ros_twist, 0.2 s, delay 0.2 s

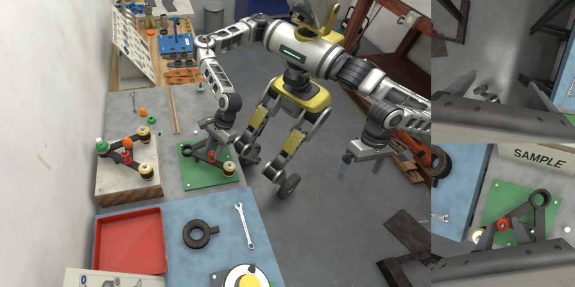R 535 24 117, 34 0 -94, 0 -100 0, 37. L 303 434 208, 13 22 -97, 87 -50 0, 110. Base. Camera 915 416 836, -45 -45 -78, -73 68 3

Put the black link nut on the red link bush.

right_twist: {linear: {x: 0.033, y: -0.177, z: 0.037}, angular: {x: -0.01, y: 0.22, z: -0.13}}
right_gripper: {position: 0.029}
left_twist: {linear: {x: 0.000, y: 0.000, z: 0.000}, angular: {x: 0.00, y: 0.00, z: 0.00}}
left_gripper: {position: 0.110}
cmd_vel: {linear: {x: 0.000, y: 0.000}, angular: {z: 0.00}}
